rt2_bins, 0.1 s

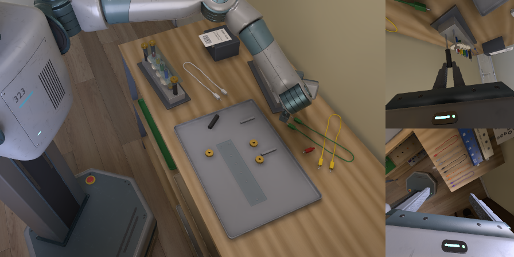R 332 -502 1227, 0 0 -100, 0 -100 0, 128. L 735 446 936, 1 87 -50, -100 1 0, 16. Base. Camera 644 -458 1789, -17 57 -80, 97 26 -2

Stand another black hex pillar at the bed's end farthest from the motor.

0 128 128 128 128 128 128 0 128 128 119 128 128 128 255 128 128 128
